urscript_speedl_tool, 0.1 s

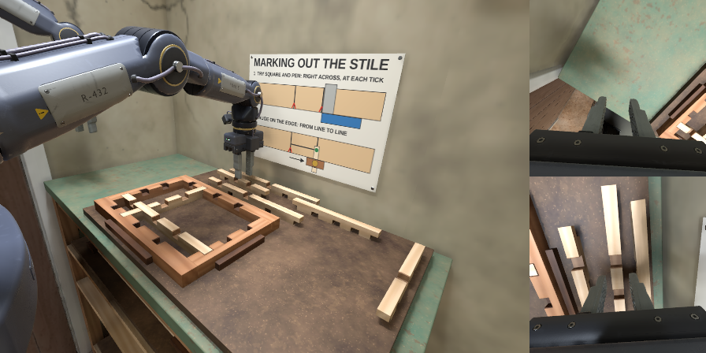R -49 275 736, 0 100 0, 70 0 72, 32. L -493 166 745, 0 100 0, 98 0 -18, 32. Base. Camera 341, 2 36 93, 100 -5 0

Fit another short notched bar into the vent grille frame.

speedl(in_tool([0.008, -0.010, 0.080, 0.02, -0.01, 0.09]), a=5) # right
rq_move(182) # right
speedl(in_tool([0.000, 0.000, 0.000, 0.00, 0.00, 0.00]), a=5) # left
rq_move(181) # left
set_base([0.000, 0.000, 0.00])
